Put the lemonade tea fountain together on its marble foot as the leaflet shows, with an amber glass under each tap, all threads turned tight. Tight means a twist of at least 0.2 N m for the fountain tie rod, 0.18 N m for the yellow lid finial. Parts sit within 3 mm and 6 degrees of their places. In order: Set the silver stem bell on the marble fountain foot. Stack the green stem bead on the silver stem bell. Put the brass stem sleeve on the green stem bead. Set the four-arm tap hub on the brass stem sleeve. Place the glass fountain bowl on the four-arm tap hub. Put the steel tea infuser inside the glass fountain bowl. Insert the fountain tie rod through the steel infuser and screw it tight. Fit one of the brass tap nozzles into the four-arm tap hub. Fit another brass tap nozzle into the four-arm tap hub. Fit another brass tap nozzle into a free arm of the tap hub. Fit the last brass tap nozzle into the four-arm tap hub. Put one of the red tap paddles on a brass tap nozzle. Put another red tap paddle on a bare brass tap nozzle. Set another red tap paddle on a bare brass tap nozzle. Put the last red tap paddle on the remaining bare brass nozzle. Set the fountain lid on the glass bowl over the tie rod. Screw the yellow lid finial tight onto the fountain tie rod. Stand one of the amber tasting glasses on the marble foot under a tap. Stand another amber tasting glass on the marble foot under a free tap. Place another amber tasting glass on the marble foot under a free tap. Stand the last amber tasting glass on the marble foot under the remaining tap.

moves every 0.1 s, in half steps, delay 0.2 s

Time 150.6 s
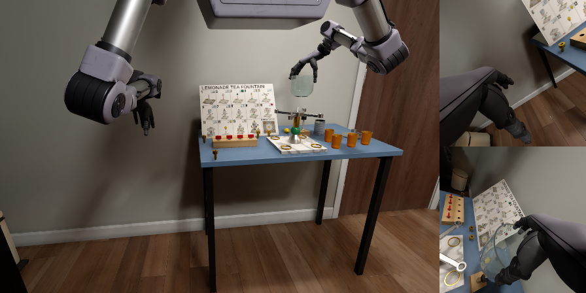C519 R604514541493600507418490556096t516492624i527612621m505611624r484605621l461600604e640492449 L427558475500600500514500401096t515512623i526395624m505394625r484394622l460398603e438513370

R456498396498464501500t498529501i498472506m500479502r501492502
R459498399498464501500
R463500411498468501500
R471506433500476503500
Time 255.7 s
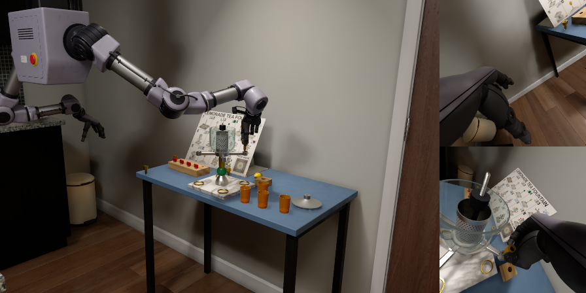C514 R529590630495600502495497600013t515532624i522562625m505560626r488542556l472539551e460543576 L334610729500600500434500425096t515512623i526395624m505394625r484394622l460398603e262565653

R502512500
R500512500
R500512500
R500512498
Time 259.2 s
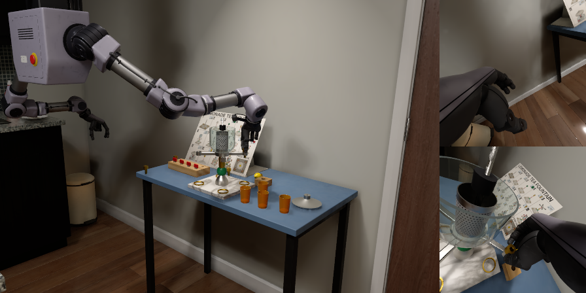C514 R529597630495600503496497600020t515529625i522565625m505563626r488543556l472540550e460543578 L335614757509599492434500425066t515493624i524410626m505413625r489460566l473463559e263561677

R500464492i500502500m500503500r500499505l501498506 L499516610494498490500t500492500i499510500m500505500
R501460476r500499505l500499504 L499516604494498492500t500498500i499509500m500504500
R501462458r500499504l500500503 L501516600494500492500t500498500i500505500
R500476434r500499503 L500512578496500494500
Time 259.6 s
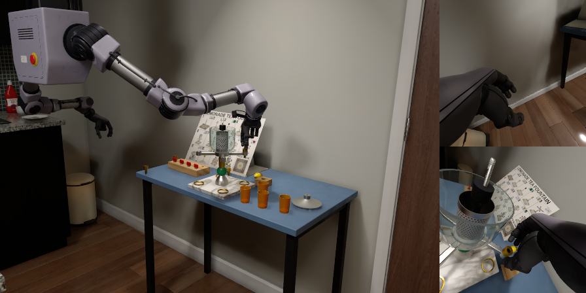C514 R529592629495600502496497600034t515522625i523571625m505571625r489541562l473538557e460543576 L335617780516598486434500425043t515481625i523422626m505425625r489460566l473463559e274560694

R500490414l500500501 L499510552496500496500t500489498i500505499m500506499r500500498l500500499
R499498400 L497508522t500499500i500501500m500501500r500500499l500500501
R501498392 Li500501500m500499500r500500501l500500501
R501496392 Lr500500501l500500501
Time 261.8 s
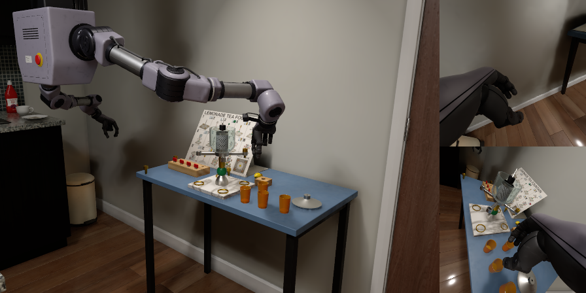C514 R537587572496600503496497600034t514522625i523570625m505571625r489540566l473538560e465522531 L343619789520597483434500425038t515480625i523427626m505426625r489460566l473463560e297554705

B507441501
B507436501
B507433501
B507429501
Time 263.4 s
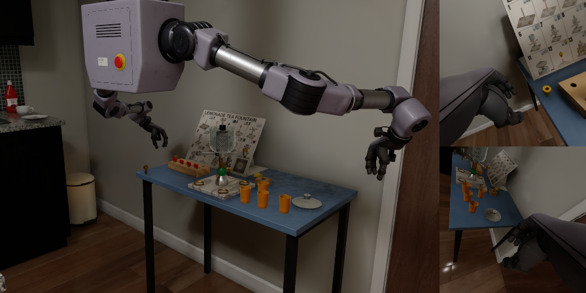C514 R622586516496600502494497600034t514522625i523570625m505571625r489540566l473538560e550522474 L425620731520597483435500424038t515480625i523427626m505426625r489460566l473463560e380554646

B501491500
hold
hold
hold
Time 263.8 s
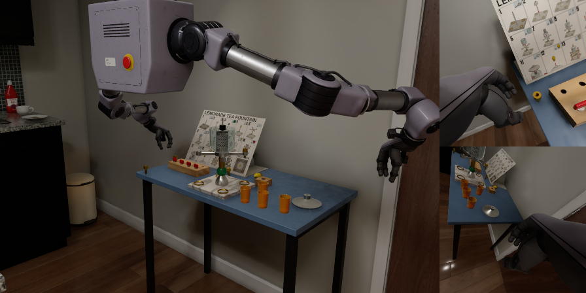C514 R627587513495600503494497600034t514522625i523570625m505571625r489540566l473538560e557522470 L430619727520597483435500424038t515480625i523427626m505426625r489460566l473463560e387554641

hold
L510506498500502500500
L522514495
L534522491500504500500
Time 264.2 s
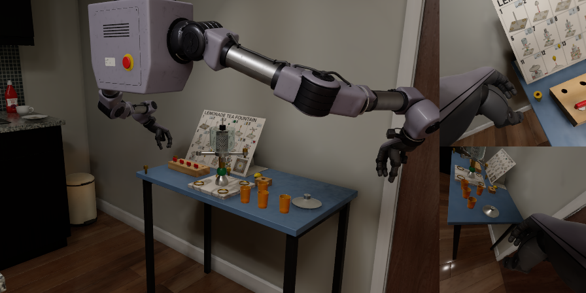C514 R627587513496600503494497600034t514522625i523570625m505571625r489540566l473538560e557522470 L430619727520597483435500424038t515480625i523427626m505426625r489460566l473463560e387554641

L538528491500506500500
L534522493
L524514497500502500500
L512508496
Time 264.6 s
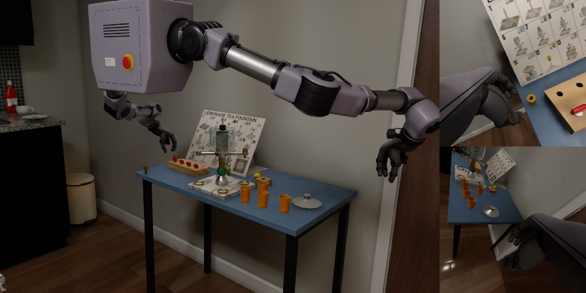C514 R627587513496600502494497600034t514522625i523570625m505571625r489540566l473538560e557522470 L437624726520596482433500426038t515480625i523427626m505426625r489460566l473463560e393555641

L504504500
hold
hold
hold
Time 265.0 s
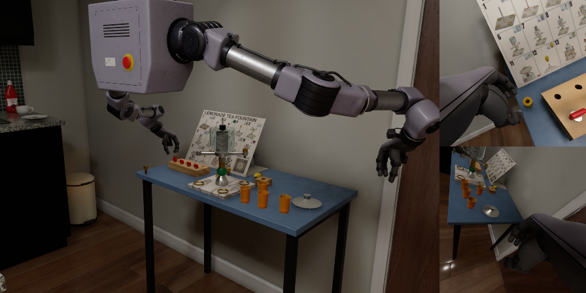C514 R627587513496600502494497600034t514522625i523570625m505571625r489540566l473538560e557522470 L439626725519596482433500426038t515480625i523427626m505426625r489460566l473463560e396555641

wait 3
L512496488
L525496477
L527506475
L519520480
L510528490
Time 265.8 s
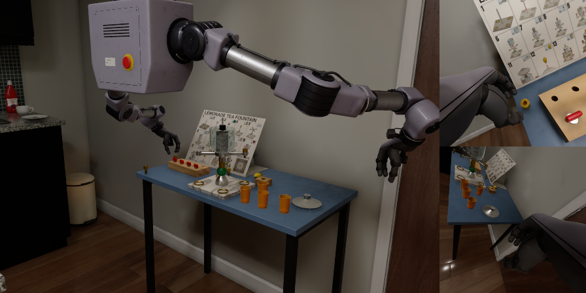C514 R627587513495600503494497600034t514522625i523570625m505571625r489540566l473538560e557522470 L441625723519597482433500426038t515480625i523427626m505426625r489460566l473463560e395557639

L504532496
L502520500
hold
hold
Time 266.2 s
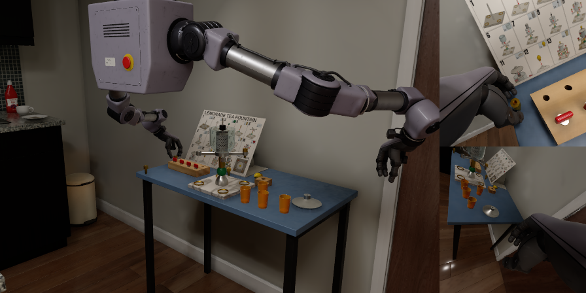C514 R627587513496600502494497600034t514522625i523570625m505571625r489540566l473538560e557522470 L444630720519596482433500426038t515480625i523427626m505426625r489460566l473463560e398559638

hold
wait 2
Lt500495500i500504500m500503500
Lt500494500i499506500m500505500
Lt500494500
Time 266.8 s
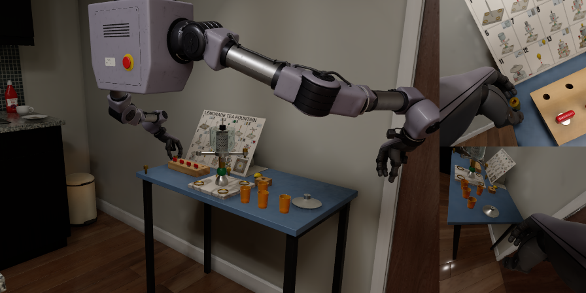C514 R627587513496600503494497600034t514522625i523570625m505571625r489540566l473538560e557522470 L444631720519596482433500426038t515480625i523427626m505426625r489460566l473463560e399559638

Lt500495500i499506500m500505500
Lt500495500i499506500m500505500
Lt500495500i499506500m500505500
Lt500496500i499506500m500505500
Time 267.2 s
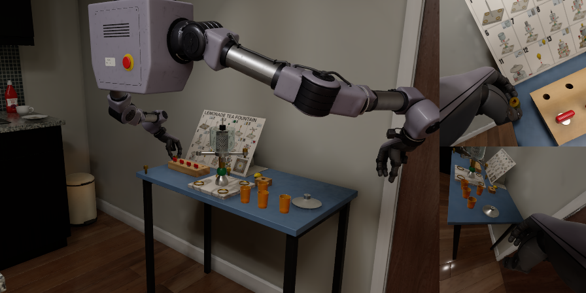C514 R627587513496600503494497600034t514522625i523570625m505571625r489540566l473538560e557522470 L444631720519596482433500426023t515472625i522435626m505433625r489460566l473463560e399559638

Lt500496500i499507500m500505500
Lt500500499i500501499m500505500
Lm500505500
Lt500495499i500506499m500501500
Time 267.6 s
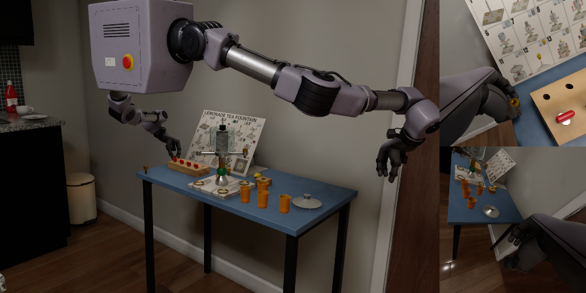C514 R627587513496600503494497600034t514522625i523570625m505571625r489540566l473538560e557522470 L444631721519596482433500426016t515470625i522439627m505438625r489460566l473463560e399559638

Lt501489498i499508499m500502499r500500498l500500498
Lt501485497i499510498m500503498r500500497l500500497
hold
L500490500m500504498r500500497l500500497
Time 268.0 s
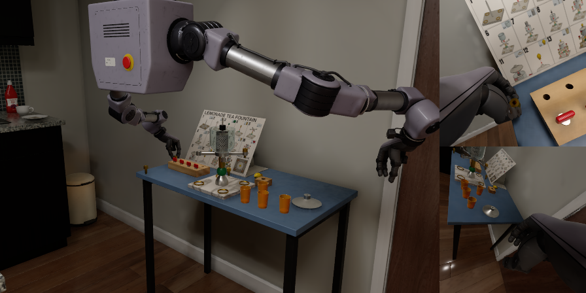C514 R627587513496600503494497600034t514522625i523570625m505571625r489540566l473538560e557522470 L444631721519596482433500426015t515470625i522440626m505440626r489460565l473463559e399559638

L500470498500502500500t502488497r500500497
L506444494502504500500l500500498
L516426484502508500500r500500497l500500498
L531422467500516500500t503486496i499509497m500505498l500499498
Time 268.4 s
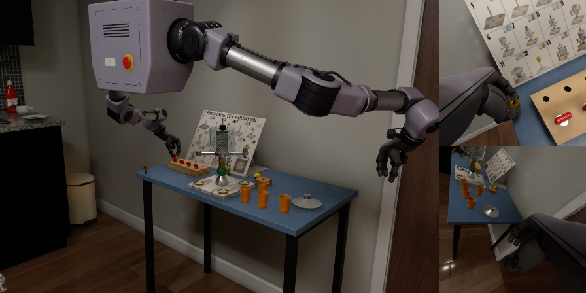C514 R627587513495600503494497600034t514522625i523570625m505571625r489540566l473538560e557522470 L444627720519597482432500427014t514469625i522441626m505440625r489460561l473463556e397559637

L545430449500524500500t503484496i499510497r500499497l500499498
L560440436500530500500t503483495i499511496m500506497l500499498
L568450428500534498500r500499498l500499498
L572454424500536498500r500499498
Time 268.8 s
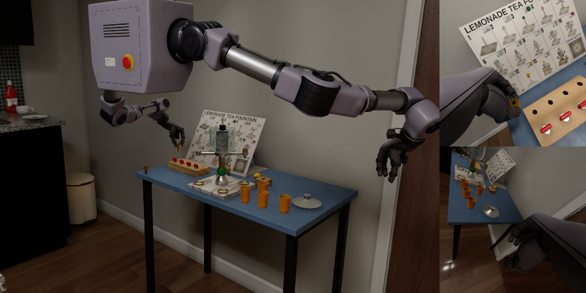C514 R627587513495600503494497600034t514522625i523570625m505571625r489540566l473538560e557522470 L451612712516597481423501436014t515469625i522440626m505440625r488460558l473462553e391561633

L574456422500536500500l500499499
L574456422500536500500
L574454422500538498500r500499499l500499499
L572454422500538498500
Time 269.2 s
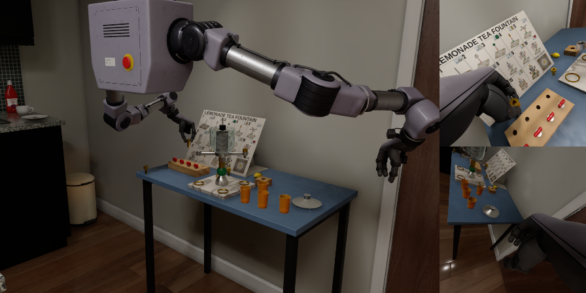C514 R627587513496600502494497600034t514522625i523570625m505571625r489540566l473538560e557522470 L465602696511597479410501457014t515469625i522441626m505440625r488458556l472461551e396565629

L572456424500536500500
L574454422500536500500
L572456424500536500500
L572458424500536498500
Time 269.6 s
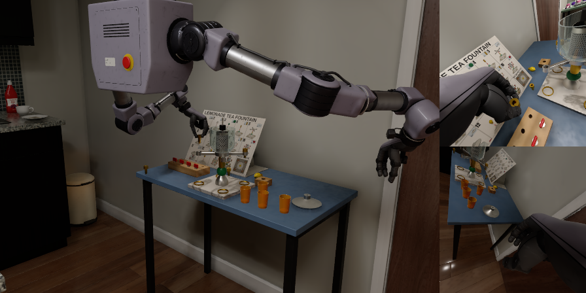C514 R627587513496600502494497600034t514522625i523570625m505571625r489540566l473538560e557522470 L480593680506597478402502481014t515469625i522441626m505440625r488457555l472460551e409568624

L574462420500536498500
L572474422500534500500
L568488428500532500500
L549504447500524500500
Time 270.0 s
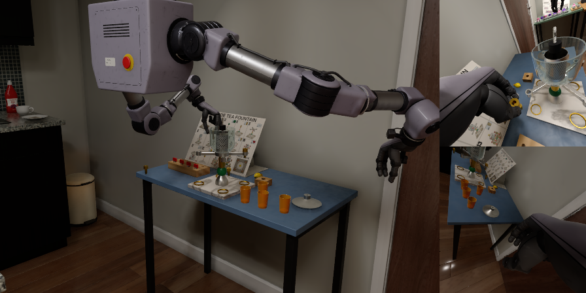C514 R627587513496600502494497600034t514522625i523570625m505571625r489540566l473538560e557522470 L494585663501597478400503507014t515469625i522441626m505440625r488457555l472460551e427568617

L525518473500514500500t502486496i499510497m500504498
L510520488t502488497i499509498m500503499
L502512498i499509497
hold
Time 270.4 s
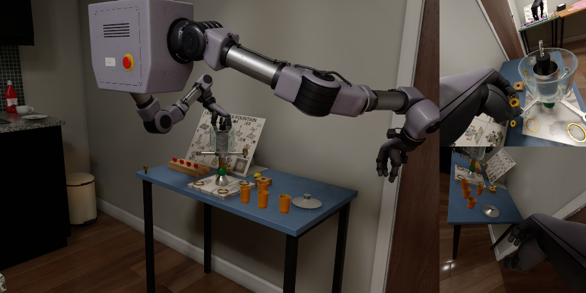C514 R627587513496600502494497600034t514522625i523570625m505571625r489540566l473538560e557522470 L503586654497598478402502522014t515469625i522440626m505440625r488457555l472460551e440565609

Lm500504498
hold
hold
L500500500
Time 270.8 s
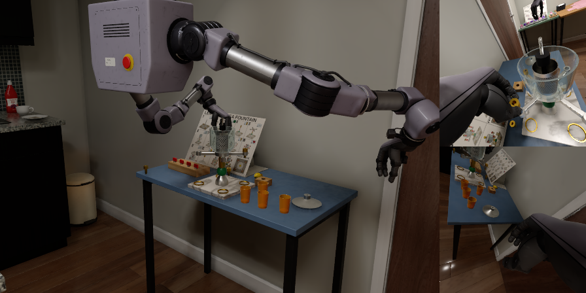C514 R627587513496600503494497600034t514522625i523570625m505571625r489540566l473538560e557522470 L503587654497597478402502522014t515469625i522441626m505440625r488457555l472460551e440565609

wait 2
L500502500
L502506502
L502510502498500500500
L502512502
L500512502
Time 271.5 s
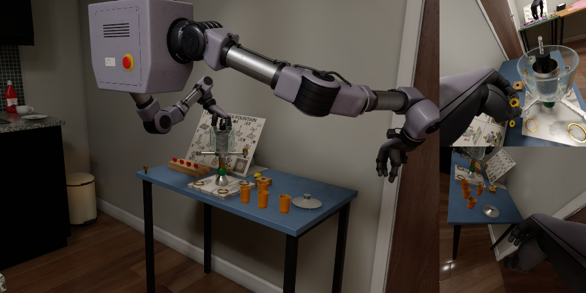C514 R627587513496600503494497600034t514522625i523570625m505571625r489540566l473538560e557522470 L503588654497597478402502522014t515469625i521441626m505440625r488457555l472460551e440566609

L500512500500500502500
L500512500
L500510500
L500512500t503487496
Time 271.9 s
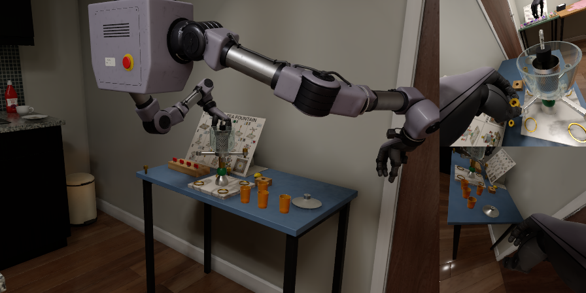C514 R627587513496600503494497600034t514522625i523570625m505571625r489540566l473538560e557522470 L503590654497597477402502522014t515469625i521441626m505440625r488457555l472460551e440566609

L500512500
L500512500
L500510500
L500512500
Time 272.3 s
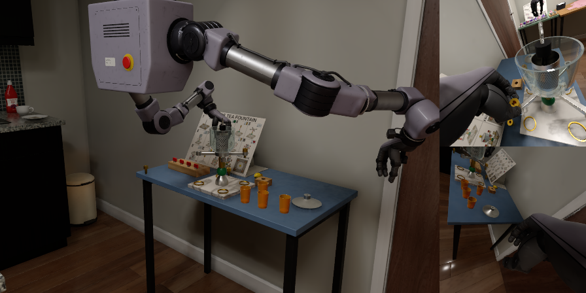C514 R627587513496600503494497600034t514522625i523570625m505571625r489540566l473538560e557522470 L503593654497597477402502522014t515469625i522440626m505440625r488457555l472460551e440566609

L500512500
L500512500
L500512500
L500510500
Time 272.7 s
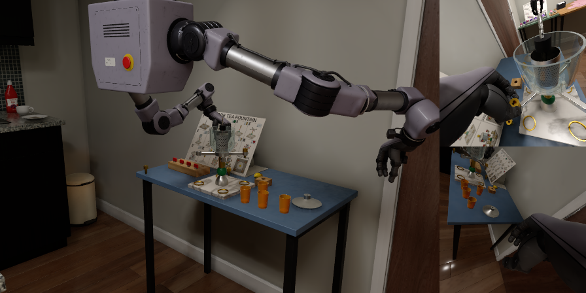C514 R627587513496600503494497600034t514522625i523570625m505571625r489540566l473538560e557522470 L503595654497597477402502522014t516469625i522440626m505440625r488457555l472460551e439566608

L500506500
hold
hold
Lt501490498i499507498m500502499
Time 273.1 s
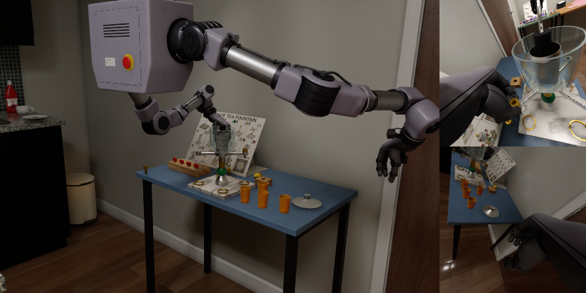C514 R627587513496600503494497600034t514522625i523570625m505571625r489540566l473538560e557522470 L503597654497597477402502522014t516469625i522440626m505440625r488457555l472460551e439566608

Lt500497500i500502500m500501500
Lt500501500i500499500m500499500
hold
Lt500501500i500499500m500499500
Lt500501500i500499500m500499500
Lt500503500i500497500m500496500
L500500502t500506499i501492499m500491500r500501503l500501503
L504496516t500508499i501489499m500489500r500502506l501502505
L507494532500498500500t500507499i501490499r500503507l501502507
L513502544500494500500t500504500r500502506
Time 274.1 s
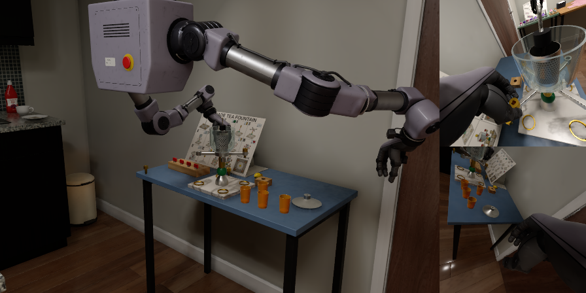C514 R627587513496600503494497600034t514522625i523570625m505571625r489540566l473538560e557522470 L503597654497597477402502522023t515474625i522436626m505435625r488458556l472460551e439566608

L517516546498490500500t500501500i500498500r500500505l500500504
L519540545498486500500l500500502
L523562541500480502500
L523576537500476502500r500500501
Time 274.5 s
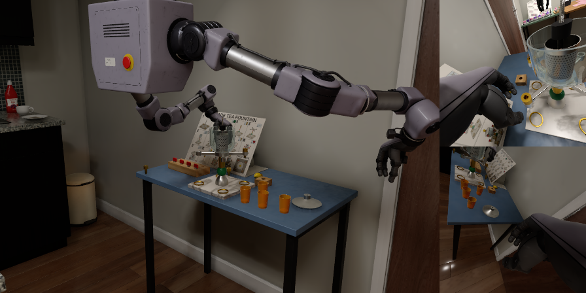C514 R627587513496600503494497600034t514522625i523570625m505571625r489540566l473538560e557522470 L506598662497597476402502518039t515480624i523426625m505427625r489460564l473462558e440563615

L523578535500476502500
L517564528500480500500
L514542518500486500500
L508522508502492500500
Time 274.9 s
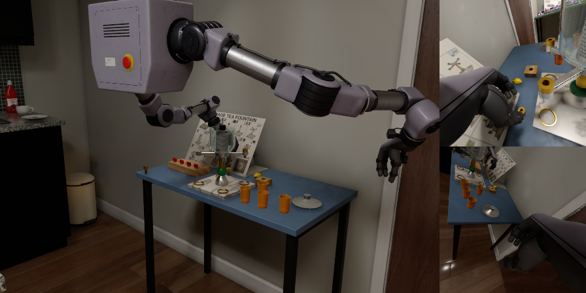C514 R627587513496600502494497600034t514522625i523570625m505571625r489540566l473538560e557522470 L511613670499597474400500503038t515480624i523426626m505427625r489460566l473462559e442560620

L504508504502496500500
hold
hold
hold
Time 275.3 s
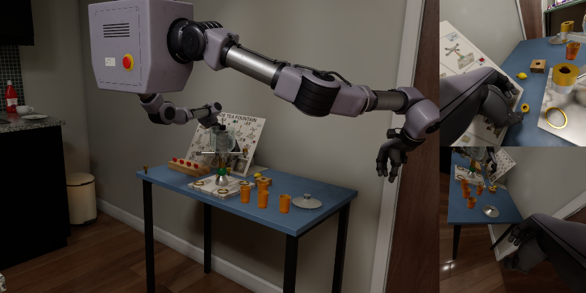C514 R627587513496600502494497600034t514522625i523570625m505571625r489540566l473538560e557522470 L513618673501597474400500496038t515480624i523426626m505427625r489460566l473462559e443558622

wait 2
L500514492
L502528484
L502544482
L502552486
